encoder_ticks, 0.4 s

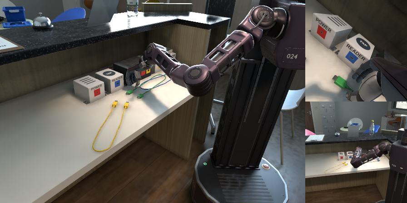R joints 43 39 122 104 -35 -69 -27, -28 -624 789, 9 -6 -99, -56 -83 0, 27, tips 13 20 104, 18 59 105, 3 59 105, -10 59 102, -23 61 92. Torso joints 602. Base. Camera 913 -531 1257, -86 0 -51, -2 100 4
2541,2491,3432,3231,1649,1265,1746,27,13,20,104,18,59,105,3,59,105,-10,59,102,-23,61,92,602,0,0,2048

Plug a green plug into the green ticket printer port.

2512,2461,3451,3184,1672,1310,1782,27,12,20,105,18,59,105,3,59,105,-10,59,102,-23,61,92,603,0,0,2048
